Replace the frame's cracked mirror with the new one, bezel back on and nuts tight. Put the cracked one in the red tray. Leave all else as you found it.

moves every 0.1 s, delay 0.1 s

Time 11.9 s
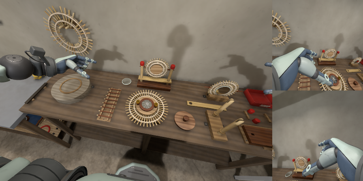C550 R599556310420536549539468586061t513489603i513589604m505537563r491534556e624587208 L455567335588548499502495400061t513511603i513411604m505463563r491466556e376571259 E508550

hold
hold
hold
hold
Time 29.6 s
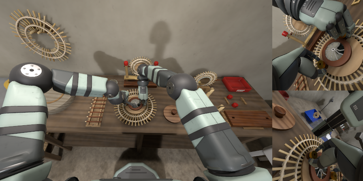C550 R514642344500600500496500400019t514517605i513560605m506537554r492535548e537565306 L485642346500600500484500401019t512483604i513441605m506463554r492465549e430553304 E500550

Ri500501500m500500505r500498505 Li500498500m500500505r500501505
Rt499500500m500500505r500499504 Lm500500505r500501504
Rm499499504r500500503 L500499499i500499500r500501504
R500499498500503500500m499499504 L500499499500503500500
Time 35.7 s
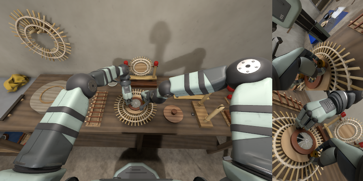C550 R514642344500600500469500595011t513524605i513558605m505537562r492534555e570547301 L486642345501600500483500598013t512479604i513444605m505464562r492466555e458568308 E500550

R501499499500486500500t501511497m500500497e510498497 L499499497500485501500t500492499r500500497
R501499499499464499500i501490498m500500497r500500498e523494492 L500499497500463501500t501491499i501506499m500500497
R500499498499451500500i501489497r500500498 L500499498500450501500t502489498i501507499r500500498
R499499498500445500500m500500497r500500498 L500499498500445500500t503488497i501507498m500500497r500500498
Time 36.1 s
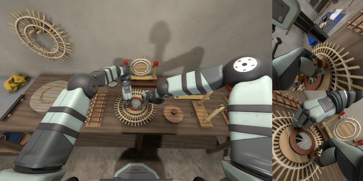C550 R514642344501600500459501591009t514525604i513557605m505537558r492534552e571545300 L486642345500600500470500595011t511478604i513447604m505464559r492466552e456565308 E500550

R499499499500442501500r500500498 L500499499500443500500t503487497r500500498
R499499499500442501500t499506498i502492498m500500498r500500498 L499498499500443500500i501507498m500500497r500500498e453479491
R499499498500442501500t498503499i501496499m500501498r500501498 L499498498500443501500r500500498
R499499497500442500500t498505499i501495499 L500499498500443501500t504487497m500500498r500499498
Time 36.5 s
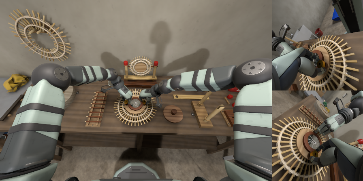C550 R514642344501600500405501532009t514525604i512556605m505537555r492534549e577548300 L485642346500600500410500544010t511478604i514447604m505464556r492466550e437555305 E500550

R500499497500442500500t499508498i501494499 L500498498500442500500t505488497m500499498
R500499498500442500500t499510497i501493498m500500499r500501499 L500498498500442500500e476492489
R500499498500442500500t499511497i501492498 L500499498500442500500
R499499497500442500500t499512497i501491498 L500498498500442500500r500499499
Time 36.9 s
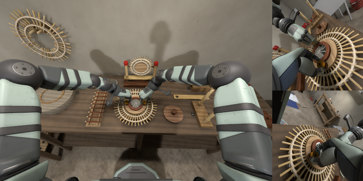C550 R514642344500600501412501452010t514524604i513556605m505538554r492535548e563554305 L485642346499600500407499463010t511477604i514446605m505463553r492465548e424549300 E500550

R499499497499445499500r499501499 L500498498501445501500
R499499497499447499500t499513496i502491497 L501499498501447501500
R499499496500457500500t499508498i501495499 L501498498501456500500t502493498i500506498e537498509
R499499496500475500500t500501500i500499500r501499501 L501498498501475500500t500499500i500501500
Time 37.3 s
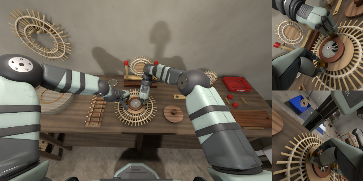C551 R515641344500600500474500403010t514524604i513555605m505537553r491536547e544564307 L485642346500600499462499408010t512477604i514446605m505463553r492464547e431544300 E500550

Rt500499500i500501500 L501498498501491500500t500501500i500499500
Rt499499500i500501500 Lt500501500r500501501
Rt499499500 L500499499t500501500
Ri500502500 Lt500502500i501500500
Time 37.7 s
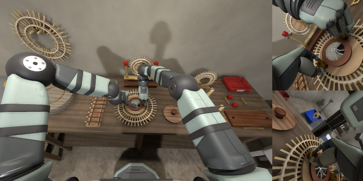C550 R514642344500600500497500400012t515522605i513556605m505537553r492535548e539567307 L485642346500600500483500401012t511478604i513443605m505463553r492465547e436545302 E500550

Rt499497500i500504500 Lt500504500i500497500
Rt499497499i500503500 Li500496500
Rt499497499 Lm500500502r500500501
Rt499498500i500501500m500499503r500499503 Lt501502500m500500505r500501504
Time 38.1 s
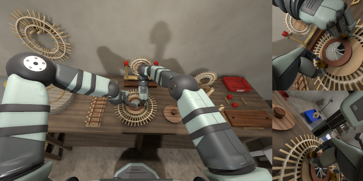C550 R514642344500600500496500400017t514519604i513559605m505537553r492535548e539567307 L485642346500600500483500401017t511481604i514441605m505463553r492465548e437545302 E500550

R501499498500509500500i500501500m500500505r500499505 L501499499500508500500i499499500m500502506r500501505
R501499498500528500500i500502500m500500506 L501500499499527500500i499499500m500501506r500501505
R501499498501544500500t499500500m500500505r499500504 L500499499499544500500m500500505r500500504
R500499498501552500500m500500504r499500503 L500499500500553499500
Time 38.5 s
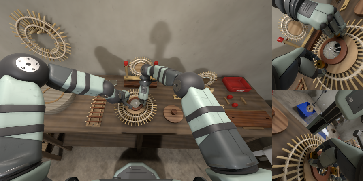C550 R514642344500600500470500405019t514517605i513561605m505537558r492534552e543565307 L485643346500600499459499409019t512483604i513439605m505464559r492467553e432545301 E500550

R500499498500555501500m500500503 L501498500501556499500
R501499499500557501500r500500502e549481493 L501499500501557499500m500500501e494514503
R501499500501557501500 L502499499500557499500
R501499500501556500500 L502500498500557499500
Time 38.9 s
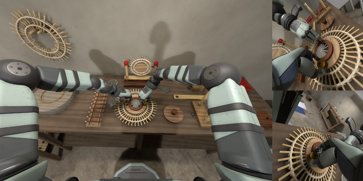C550 R514642344501600500410501456019t513517604i513562605m505537562r491534555e562554306 L485642346499600500406500467019t512483604i513439605m505464562r492466555e424548300 E500550

R500499499500556500500t500502500i500499500e536490488 L501499498500557499500t501498500i500502500
R500499499500557500500t500505500i500496500 L500499497499557499500t501495500i500505500
R500499499501557500500 L500500497499557499500
R500500499501557500500t500505500i500496500 L500500497500557499500t500496500i500505500
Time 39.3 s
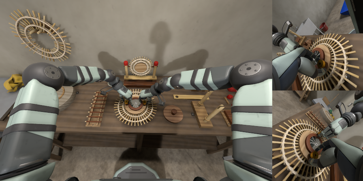C550 R514642343501600499411501546014t513521604i513559605m505537562r491534556e578548299 L485642346500600500417500556014t513480604i513442605m505464562r492466555e440557307 E500550

R500499500501556500500i500496500 L500499497500556500500t499500500i500501500
R501499500501554500500i500498500 L499499497500553500500t500496499i500504499m500500499r500500499
R501499500501550500500t500505498i500494498m500500499r500500498 L499500497500549500500t501492498i501509498m500500497r500500498
R500499499501535500500t500509497i501489497m500500497e468500507 L499499496500534500500t501489497i502511497
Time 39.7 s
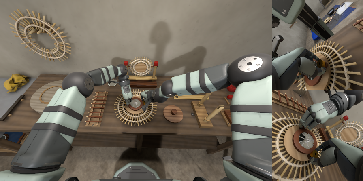C550 R514642343500600499460501592011t513524605i513558606m505537562r491534556e572544300 L485642346500600500473500596012t513478604i513444605m505464562r492466555e454565308 E500550

Rt501510497i501488497r500500497 L500499496500514500500m500500497r500500498
R501499499500489500500t501509498i501490498m500500497 L500499496500488500500t500487497i502511497m500500497r500500498
R501499499500466500500t501505499i501494499m500500497r500500498 L500499497500465501500r500500498
R500499499500452500500t500504499i501495499r500500498 L500499498500451501500m500500497r500500498
